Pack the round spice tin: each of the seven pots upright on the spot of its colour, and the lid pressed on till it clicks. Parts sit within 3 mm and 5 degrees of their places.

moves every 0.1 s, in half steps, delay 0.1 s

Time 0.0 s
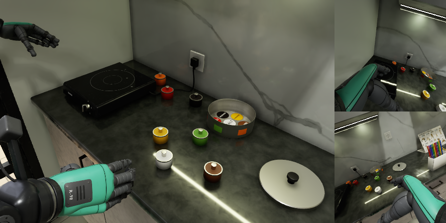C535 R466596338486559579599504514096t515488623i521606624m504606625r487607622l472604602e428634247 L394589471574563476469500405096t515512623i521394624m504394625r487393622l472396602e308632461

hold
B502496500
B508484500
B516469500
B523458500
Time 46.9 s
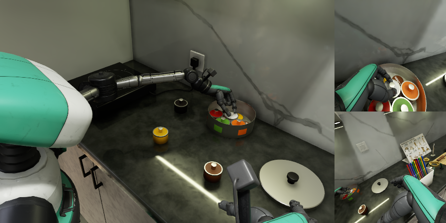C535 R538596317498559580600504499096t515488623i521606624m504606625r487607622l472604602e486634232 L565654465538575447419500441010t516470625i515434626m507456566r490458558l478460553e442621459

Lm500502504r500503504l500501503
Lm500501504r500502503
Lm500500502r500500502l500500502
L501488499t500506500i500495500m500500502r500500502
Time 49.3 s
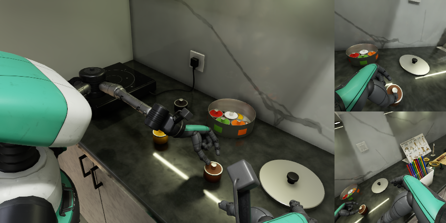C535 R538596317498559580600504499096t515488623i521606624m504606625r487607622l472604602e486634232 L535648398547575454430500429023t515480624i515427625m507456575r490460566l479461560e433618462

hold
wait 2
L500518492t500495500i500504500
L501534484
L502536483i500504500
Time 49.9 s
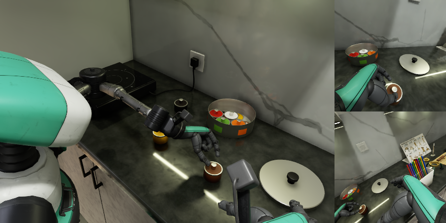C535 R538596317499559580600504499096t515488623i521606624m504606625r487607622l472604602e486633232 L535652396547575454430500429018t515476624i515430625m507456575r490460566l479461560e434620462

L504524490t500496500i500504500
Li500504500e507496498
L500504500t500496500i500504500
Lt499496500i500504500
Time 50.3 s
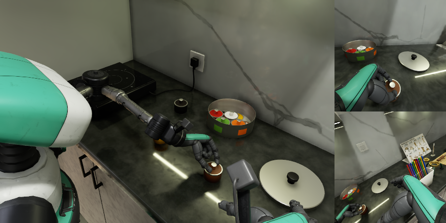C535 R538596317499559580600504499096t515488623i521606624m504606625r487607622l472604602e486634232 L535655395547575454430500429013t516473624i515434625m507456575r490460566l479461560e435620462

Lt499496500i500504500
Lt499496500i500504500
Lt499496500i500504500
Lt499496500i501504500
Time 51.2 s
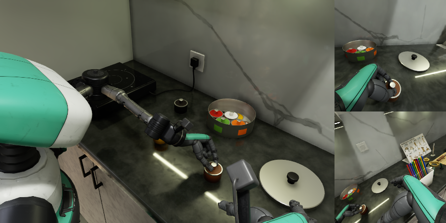C535 R538596317498559580600504499096t515488623i521606624m504606625r487607622l472604602e486634232 L535654395547576455430500428003t515466624i516440625m507456574r490460566l478461559e436619461

L506408508t501496499i501504499m500500497r500500497l501500497
L518404528500496500500t501495499m500500497r500500497l501499498
L534422554500494500500t501494499i500505499m500500497l500499498
L549452579500494500500i500506498m500500497r500499498l500499498e494480503
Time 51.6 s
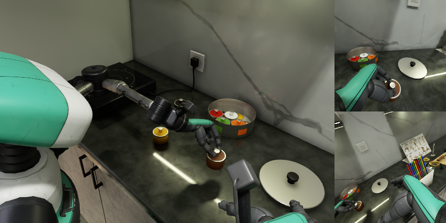C535 R538595316499559580600504499096t515488623i521606624m504606625r487607622l472604602e486634232 L538637399548576456432500427004t515466624i516440625m507456570r490460561l479460555e437614462

L558478593499494499500t501493498i501507498m500500497r500499498e492488503
L561494599499492499500m500500497l500500498e496496502
L561498599499492499500m500500497r499499498e504500498
L561500599501492499500i501507498
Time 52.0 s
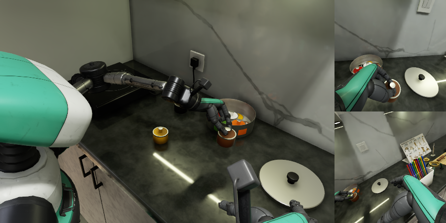C535 R538596317499559580600504499096t515488623i521606624m504606625r487607622l472604602e486634232 L550633417550576457435499424003t515466624i516440625m507456566r490459559l478459553e437612462

L562500597501492499500r500499498l500499499
L562502597501492499500
L561504599500492500500
L561508599500492500500
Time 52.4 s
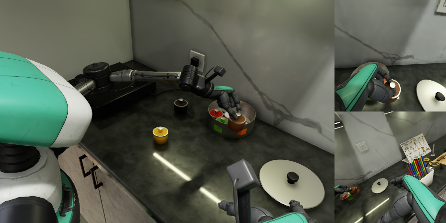C535 R538596317499559580600504499096t515488623i521606624m504606625r487607622l472604602e486634232 L563633437551576460439500421003t515466624i516440625m507456565r490458557l478459552e442613460

L561510596501492499500e543498477
L556514589501492499500e546498475
L549512576501492499500e542496473
L534512554
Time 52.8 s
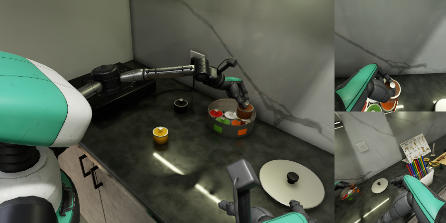C535 R538596317499559580600504499096t515488623i521606624m504606625r487607622l472604602e486634232 L575636456553576462443499418003t515466624i516440625m507456565r490458557l478458552e451613455

L518506528t502493498
L505502510
hold
L500500500
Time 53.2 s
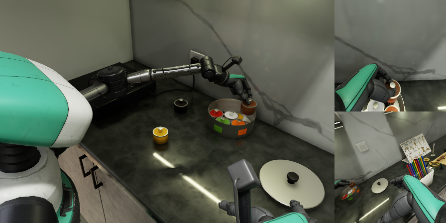C535 R538596317499559580600504499096t515488623i521606624m504606625r487607622l472604602e486634232 L579637461554576463444500417003t516466624i516441625m507456565r490458557l478458552e453613453

hold
hold
hold
hold
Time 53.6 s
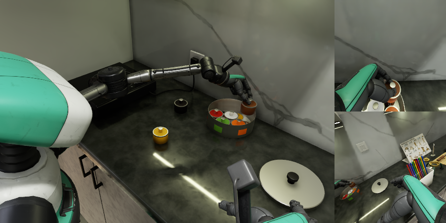C535 R538596317498559580600504499096t515488623i521606624m504606625r487607622l472604602e486634232 L579637461554576464444500417003t516466624i516441625m507456565r490458557l478458552e453613453

L500516503498504496500
L500536506497506492500
L500560506
L499566501498502496500
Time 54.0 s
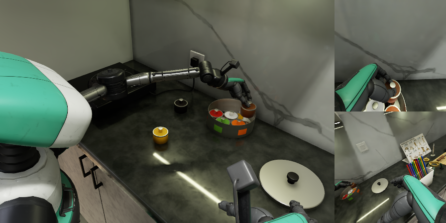C535 R538596317498559580600504499096t515488623i521606624m504606625r487607622l472604602e486634232 L579644462555573461442501419003t516466624i516441625m507456565r490458557l478458552e452616453

L500562500
L500548500
L500526500
L499510499
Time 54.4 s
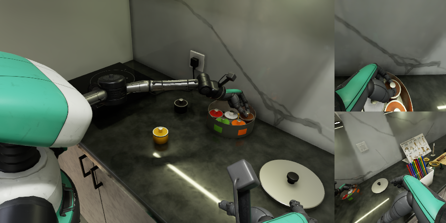C535 R538596317498559580600504499096t515488623i521606624m504606625r487607622l472604602e486634232 L579654462556573460442501419003t516466624i516441625m507456565r490458557l478458552e452621453

hold
hold
Lt501496499i501503499
L500496500t499500500i500501500
Lt500501500i500499500
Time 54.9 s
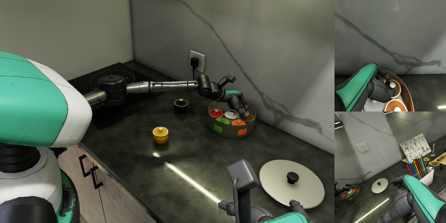C535 R538596317498559580600504499096t515488623i521606624m504606625r487607622l472604602e486634232 L579654461556573460442501419003t516466624i516440625m507456565r490458557l478458552e452621453

Lt500502500i499498500
Lt501502500i500498500
Lt501503500i500497500
Lt500505500i500495500m500501503r500502502l500501501
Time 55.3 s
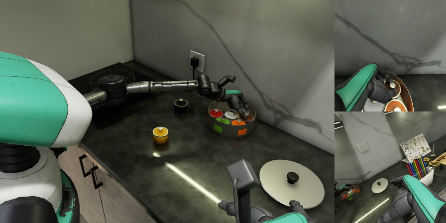C535 R538596317498559580600504499096t515488623i521606624m504606625r487607622l472604602e486634232 L579654461556573460442501419007t516469625i516438625m507456565r490458557l478458552e452621453

Lt499504500m500502504r500501504l501502505
Lm499500507
Lm499500505r500500502l500501502
Lm500499504r500500502l500500502
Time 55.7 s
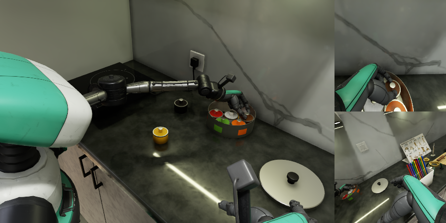C535 R538596317498559580600504499096t515488623i521606624m504606625r487607622l472604602e486634232 L579654461556573460442501419013t516473625i515433626m506457571r490459561l479460556e452621453

L499486499t499505500i499496500
L499464499t499506500i499494500m500500502r500500502
L480446495500504500500r500500502l500500502
L447446489501508501500r500500502e449476534
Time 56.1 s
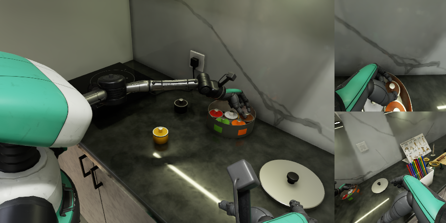C535 R538596317498559580600504499096t515488623i521606624m504606625r487607622l472604602e486634232 L579651461556573460442501419019t515477625i515429626m507457574r490459563l478461558e452620453

L415456486501510501500t500501500r500500502
L393472479500512503500
L385490477499512501500r500501501
L385496474499514501500
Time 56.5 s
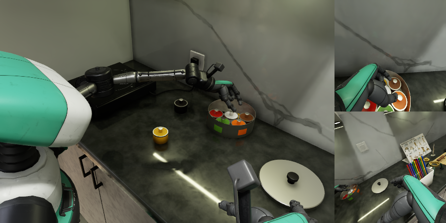C535 R538596317498559580600504499096t515488623i521606624m504606625r487607622l472604602e486634232 L561642458553574458436501423022t515479625i515427626m506457574r490459565l478461559e431616463

L383498472500514503500
L383496472500514503500
L382500474500514503500
L383502475499514501500
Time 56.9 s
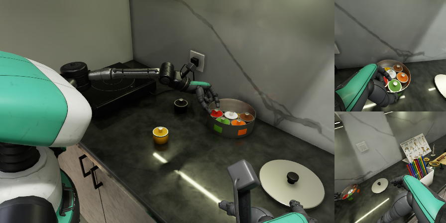C535 R538596317498559580600504499096t515488623i521606624m504606625r487607622l472604602e486634232 L541641454549574454431501428022t515479625i515427626m506457574r490460566l478461559e414614466

L383506475499514501500
L383512475500514503500
L383516475500514503500e389472467
L385522474500514503500e387476457
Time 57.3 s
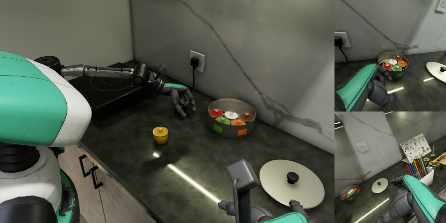C535 R538596317498559580600504499096t515488623i521606624m504606625r487607622l472604602e486634232 L514643448544575450424501435023t515479625i515427626m506457574r490460566l478461559e386607462

L393522476499512501500
L409522480499510501500
L436518486499508501500
L466510493
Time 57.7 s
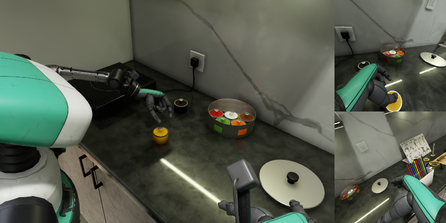C535 R538595317498559580600504499096t515488623i521606624m504606625r487607622l472604602e486634232 L496647444540575448420500440023t515479625i515427626m506457574r490460566l478461559e371603454

L489504498
hold
hold
hold
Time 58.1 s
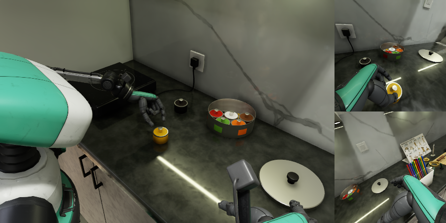C535 R538596317498559580600504499096t515488623i521606624m504606625r487607622l472604602e486634232 L491648443538575446419500442023t515479625i515427626m506457574r490460566l478461559e368602452

hold
hold
L505520494t500494500i500506500
L510538487
L511540486t500494500i500506500
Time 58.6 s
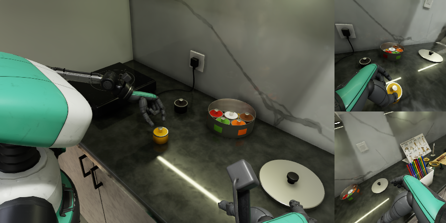C535 R538596317499559580600504499096t515488623i521606624m504606625r487607622l472604602e486634232 L492649443538575447419500442021t515478625i515428626m506457574r490460566l478461559e368602452

L507528490t500495500i500506500
Lt500495500i500506500
L500504500501500501500t500495500i501507500
Lt500495500i501507500
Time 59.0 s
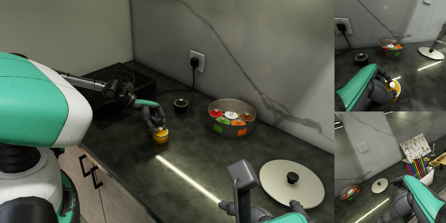C535 R538596317499559580600504499096t515488623i521606624m504606625r487607622l472604602e486634232 L493655440538575446419500442008t515470625i515437626m506457574r490460566l478461559e371602454

Lt499495500i500502500
Lt499495499i500500499
Li501507498
Lt500493498i502512497m500500497r500500497l501500498
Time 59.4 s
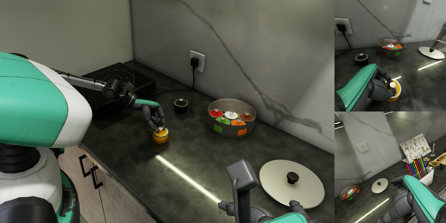C535 R538596316499559580600504499096t515488623i521606624m504606625r487607622l472604602e486634232 L493655441538576447419500442003t516466625i516439626m506457574r490460566l478461559e371602454

Lt499495498i501510498
Lt499494498m500500497r500500497l501500497
L499488499t499493497i501509497m500500497r500500497
L500466497499500499500t500492498m500500497r500500497l500500498
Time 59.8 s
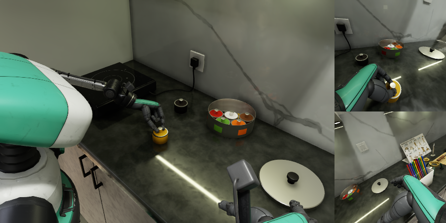C535 R538596317498559580600504499096t515488623i521606624m504606625r487607622l472604602e486634232 L493655441538576447419499442003t515467624i516441626m506457570r490460562l479461556e371602454

L516442504500492497500t501493498i501507498m500500497r500500497l500500498
L540430516500480500500t501495499i501504499m500500497r500499498l500499498
L569434526500468500500m500499498
L589446537500462500500t501494498i501506498r499498500
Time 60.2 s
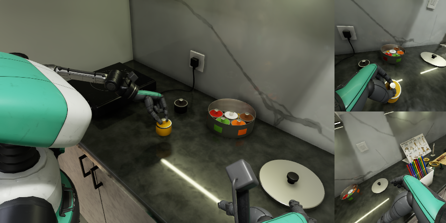C535 R538595316499559580600504499096t515488623i521606624m504606625r487607622l472604602e486634232 L501643444544576452426500432003t515467624i516442626m506456567r491459559l479460554e375603457

L602460541499460499500t501492498i501507498r499499500
L605470544500460500500i501507498m500500499r499499499
L607478543501460499500l500500499
L607486543501460499500i501508497m500500498e625528522
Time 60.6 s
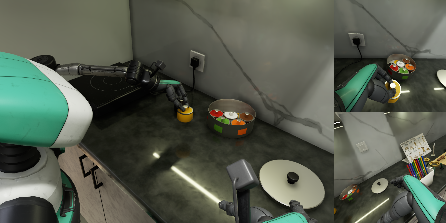C535 R538596317499559580600504499096t515488623i521606624m504606625r487607622l472604602e486634232 L519637452554576463445499417003t515467624i516442626m506456566r490458559l479459554e391608464

L609492542501460499500r500499499l500499499e629524509
L609496542503460500500t502492498i501508498e629520498
L609504542501460501500e633520485
L607504543500460500500e629514473
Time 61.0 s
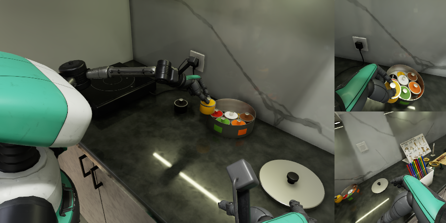C535 R538596317499559580600504499096t515488623i521606624m504606625r487607622l472604602e486633232 L544635462563575482472500404003t515467624i516442626m507456565r490458558l478458552e423614465

L607506543500460500500e630510461
L609508545503460500500e630502447
L602508541503464500500
L587506533503468500500
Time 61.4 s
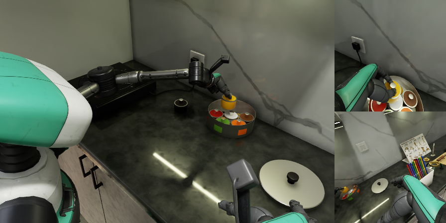C535 R538596317499560580600504499096t515488623i521606624m504606625r487607622l472604602e486633232 L566636471566575499498499400003t516467624i516442626m507456564r490458558l478458552e449615455

L560506524501476499500
L532502513
L510500507503496500500
hold
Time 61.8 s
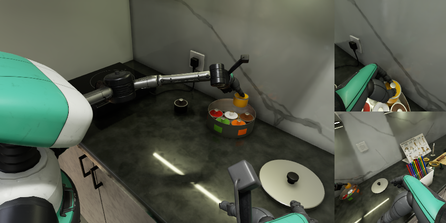C535 R538596317498559580600504499096t515488623i521606624m504606625r487607622l472604602e486633232 L575637475566575506509500400003t516467624i516442626m507456564r490458558l478458552e460614448

L500500500500498500500
hold
L500500500500500500500
L499498499
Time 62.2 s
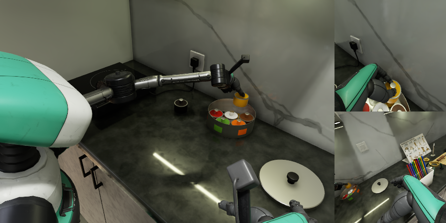C535 R538596317498559580600504499096t515488623i521606624m504606625r487607622l472604602e486634232 L575637475565575507510500401003t516467624i516442626m507456564r490458558l478458552e460614447

hold
hold
hold
L499506501503492497500
L497516503504486496500
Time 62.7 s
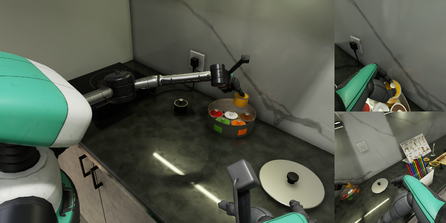C535 R538596317498559580600504499096t515488623i521606624m504606625r487607622l472604602e486634232 L575637475565575507510500400003t516467624i516442626m507456564r490458558l478458552e460614447

L497534503
L499548501501494499500
L499558501
L500556500
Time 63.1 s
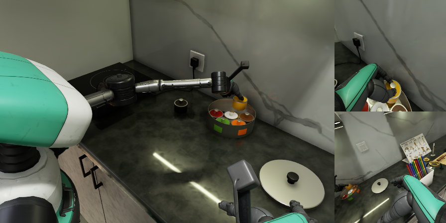C535 R538596317498559580600504499096t515488623i521606624m504606625r487607622l472604602e486634232 L574645475566574513517502401003t516467624i516442626m507456564r490458558l478458552e461618446

L500546500e499512499
L499534499
L499516499
L499508499
